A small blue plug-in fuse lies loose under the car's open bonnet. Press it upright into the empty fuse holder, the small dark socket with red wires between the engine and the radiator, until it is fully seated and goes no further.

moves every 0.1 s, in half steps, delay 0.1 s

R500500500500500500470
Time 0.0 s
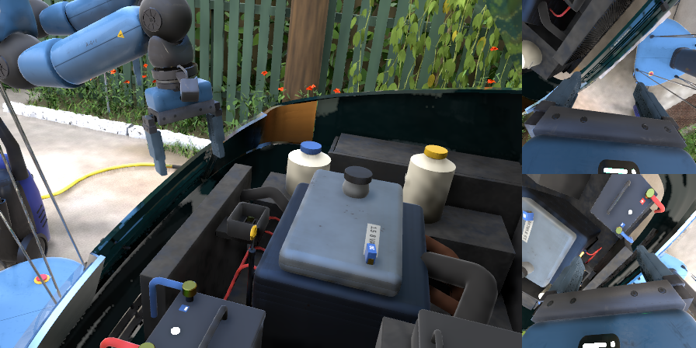C526 R473578416516599496417511446094e394546446 L436577534509599494406507468094e355543545

R511494502499496498500 L490492502499500498500
R532486507499492496500 L478480504500500494500
R553480513495488493500 L462470505498500488500
R572474517492482490500 L449458506498500484500
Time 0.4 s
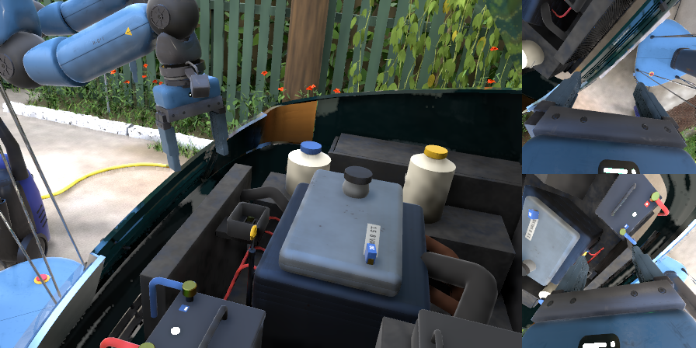C526 R478576417518598496419512442071e396546445 L433574535513599494406510468094e352544546

R583466519491480488500 L443454508498500484500
R590464521491480488500 L445456507498500484500
R592466520491478488500 L457464505497500486500
R592466520491478488500 L469474503499500492500
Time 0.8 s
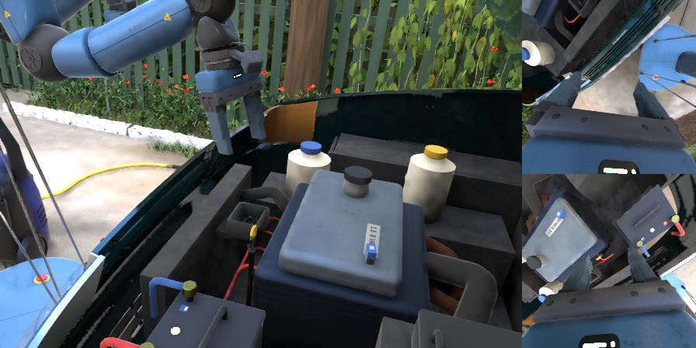C526 R497569421527596493430514430064e408542444 L420564536526596492408522468094e338548547

R593466522490478489500 L484486502501500496500
R593466522490478489500
R590464521490480489500
R590464521489480487500
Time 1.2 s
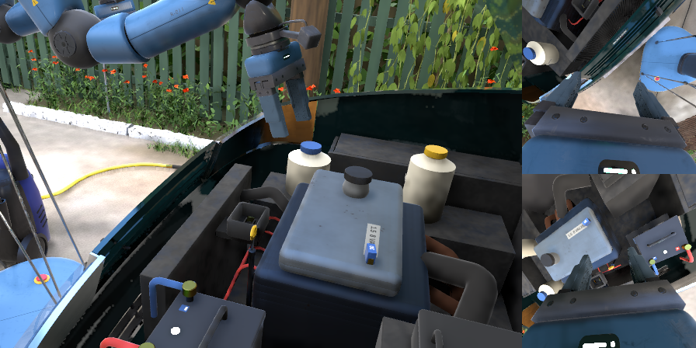C526 R518561426535593491444513418064e421535445 L417562537529595492409525468094e333548548

R590464521487480488500
R590464521488480490500
R590464521488480490500
R590464521485480488500
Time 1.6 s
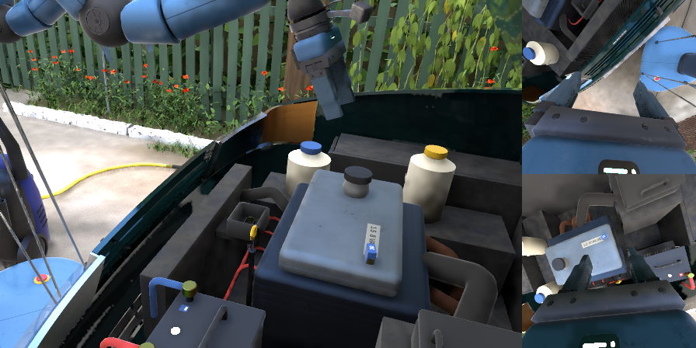C526 R538554431544589489459509409064e435525446 L417562537529595492409525468094e333548548

R588466519485480488500
R581468518488482490500
R562474514491486493500
R544480510492490495500
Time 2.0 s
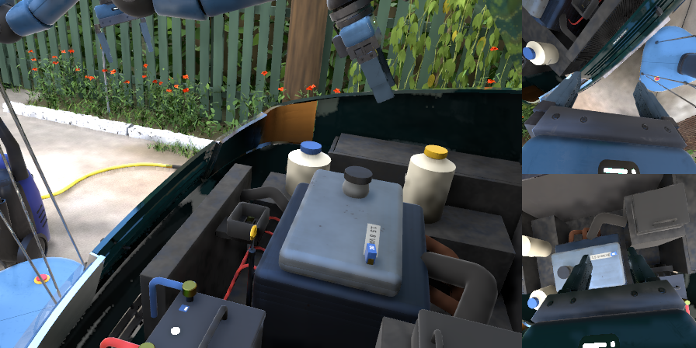C526 R557546435552584487473502404064e447512448 L418562537529595492409525468094e333548548

R525490504
R509496501
hold
hold
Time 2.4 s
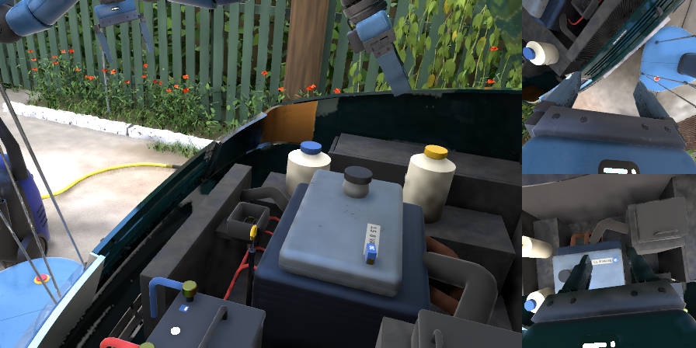C526 R562545436554583486475500403064e451506449 L418562537529595492409525468094e333548548

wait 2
R499502498
R499506498e497510499 L498506501e500508500
R498516501e498520501 L498516501e500518500
R498524501e498528501 L500524500e500526500
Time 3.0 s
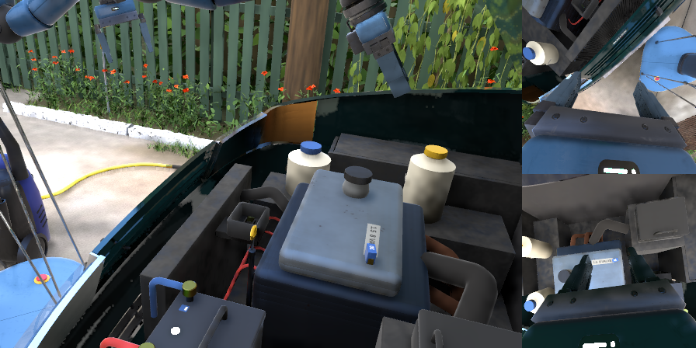C526 R562545436554583486475500403064e451507449 L417562537529595492409525468094e333549548

R500530500e500532500 L500530500e502532499
R502536499e500538500 L500538500e500538500
R500542500e500542500 L500544500e498542501
R500548500e498544501 L500550500e496542501
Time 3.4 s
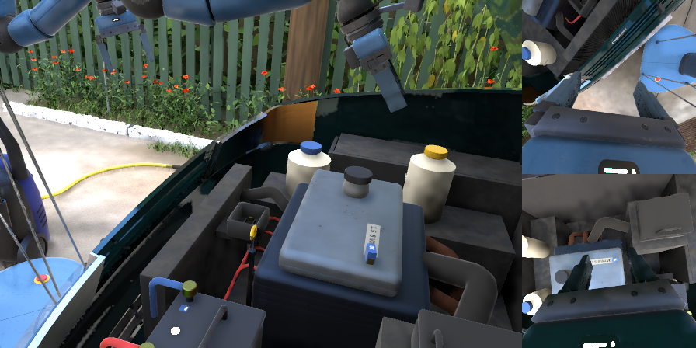C526 R562553436554583486475500403064e451514449 L417570537529595492409525468094e333556548

R500550500e498544501 L500550500e496542499
R500546500e498544501 L498546501e498542501
R498544501e498544501 L498544501e498542501
R498540501e498542501 L500538500e500540500
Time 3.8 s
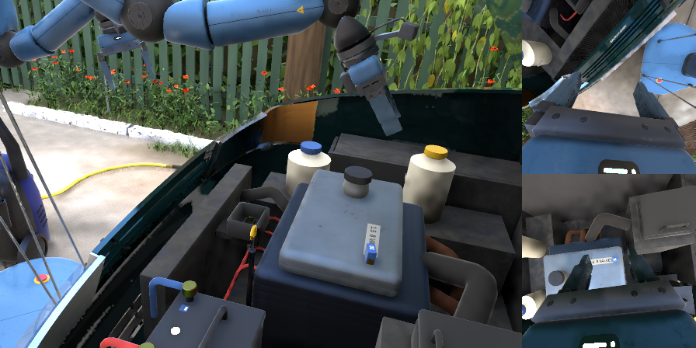C526 R562563436554583486475500403064e451524449 L418581537529595492409525468094e332566548

R500538500e500540500 L500538500e500538500
R500536500e500540500 L499538498e500540500
R500538500e500542500 L499540498e500540500
R500540500e500542500 L500540500e500540500
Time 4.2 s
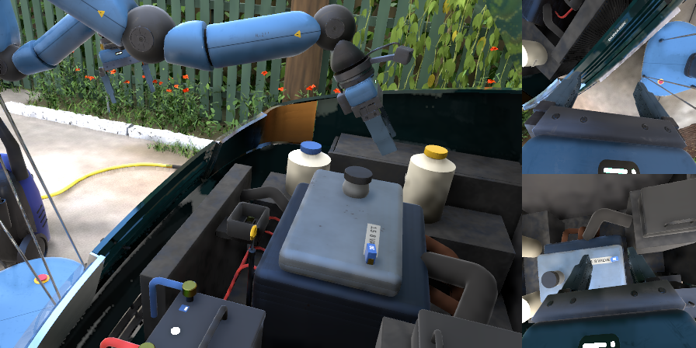C526 R562573436554583486475500403064e451533449 L417590537529595492409525468094e332575548

R500540500e500542500 L498540501e500540500
R500540500e500542500 L498540501e500540500
R500540500e500542500 L500540500e500540500
R499538498e500542500 L500538500e502540499
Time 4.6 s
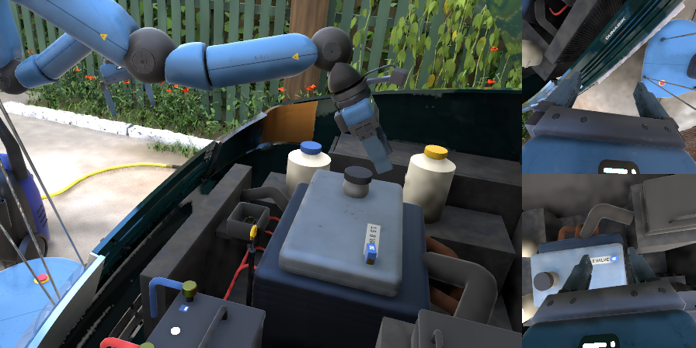C526 R562582436554583486475500403064e451542449 L417599537529595492409525468094e332584548

R499540498e500544500 L500540500e500542500
R500542500e498544501 L500542500e500542500
R500544500e498544501 L500544500e498542501
R500542500e498544501 L500542500e498542501
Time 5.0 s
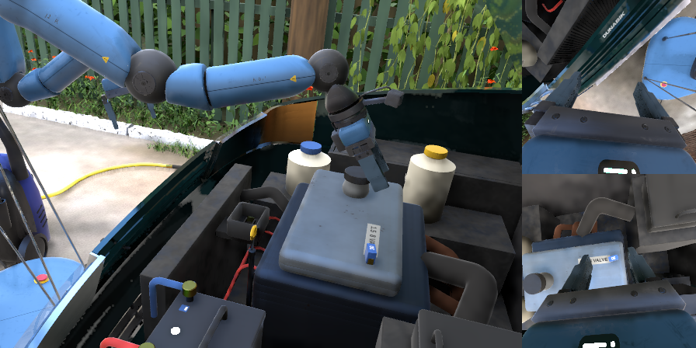C526 R562591436554583486475500403064e451552449 L418608537529595492409525468094e332594548

R498540501e498544501 L498542501e500542500
R498540501e498544501 L500540500e500542500
R500540500e500542500 L500540500e500540500
R500538500e500540500 L500538500e502540499
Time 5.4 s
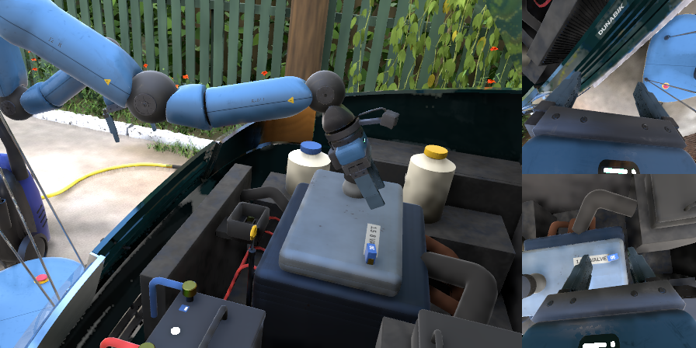C526 R562601436554583486475500403064e450561449 L417618537529595492409525468094e332603548

R500538500e500540500 L500538500e500540500
R500540500e500540500 L500540500e500540500
R500540500e500542500 L498542501e498540501
R500540500e500542500 L498542501e498540501
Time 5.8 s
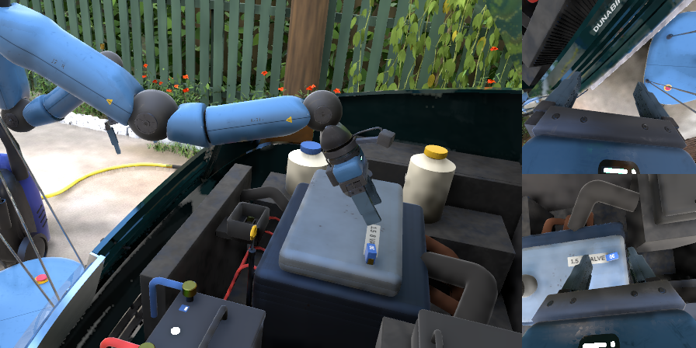C526 R562610436554583486475500403064e451570449 L418627537529595492409525468094e332612548

R500538500e500542500 L500538500e500540500
R500536500e500542500 L500534500e504540499
R500530500e500542500 L500530500e506540500
R500524500e500534500 L500524500e506534500
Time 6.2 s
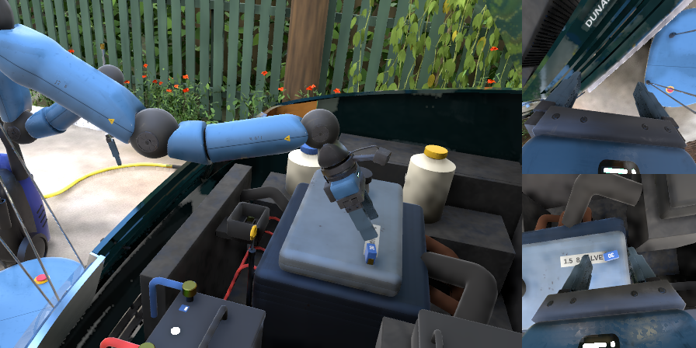C526 R562619436554583486475500403064e451579449 L417636537529595492409525468094e333621548

R500514500e500520500 L500514500e502520499
R500506500 L500508500
hold
hold
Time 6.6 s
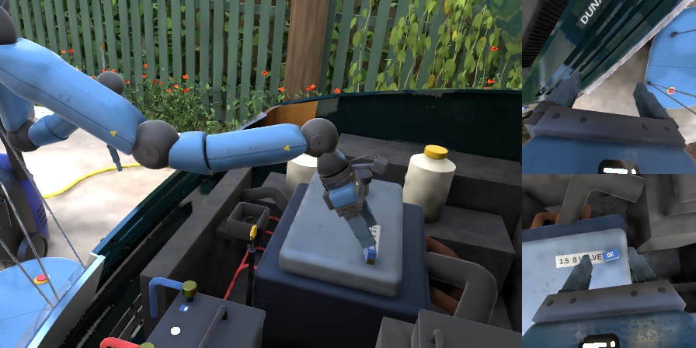C526 R562622436554583486475500403064e451584449 L418639537529595492409525468094e333626548

hold
R504514499500498500500
R509524497
R513528495500498500500
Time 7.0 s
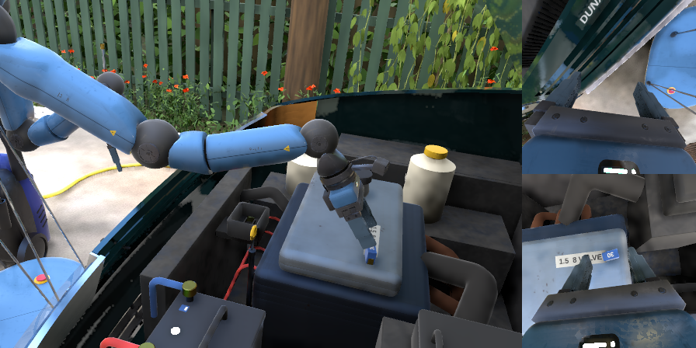C526 R562623436554583487476500403064e451584449 L417639537529595492409525468094e333626548

R513526495499498498500
R511524496499498498500
R508518497500498500500
R504508499
